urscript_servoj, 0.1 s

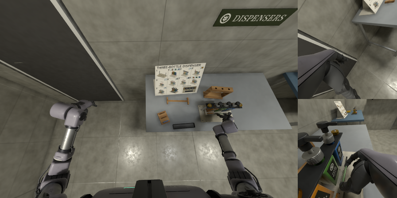R joints -12 34 68 -7 -34 132, 384 -631 65, 61 8 -79, -12 -97 -20, 28, tips 14 16 124, 23 74 125, 5 45 62, -12 43 55, -28 41 51. L joints -6 35 122 29 -88 -2, 394 404 240, -22 22 -95, -92 26 28, 96, tips 15 12 123, 26 -105 124, 5 -106 125, -16 -106 122, -40 -102 103. Torso joints 729. Base. Camera 216 -2 917, 36 -1 -93, -3 -100 0
servoj([-0.2082, 0.5910, 1.1834, -0.1278, -0.5888, 2.3084]) # right
rq_move(179) # right
set_thumb([0.014, 0.016, 0.124]) # right
set_index([0.023, 0.074, 0.125]) # right
set_middle([0.005, 0.045, 0.062]) # right
set_ring([-0.012, 0.043, 0.055]) # right
set_little([-0.028, 0.041, 0.051]) # right
servoj([-0.1125, 0.6129, 2.1225, 0.5098, -1.5443, -0.0428]) # left
rq_move(0) # left
set_thumb([0.015, 0.012, 0.123]) # left
set_index([0.026, -0.105, 0.124]) # left
set_middle([0.005, -0.106, 0.125]) # left
set_ring([-0.016, -0.106, 0.122]) # left
set_little([-0.040, -0.102, 0.103]) # left
set_torso([0.729])
set_base([0.000, 0.000, 0.0000])

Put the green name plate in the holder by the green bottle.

servoj([-0.1697, 0.5917, 1.1780, -0.0654, -0.6485, 2.2054]) # right
rq_move(219) # right
set_thumb([0.018, 0.037, 0.120]) # right
set_index([0.021, 0.054, 0.120]) # right
set_ring([-0.012, 0.043, 0.056]) # right
set_little([-0.028, 0.041, 0.050]) # right
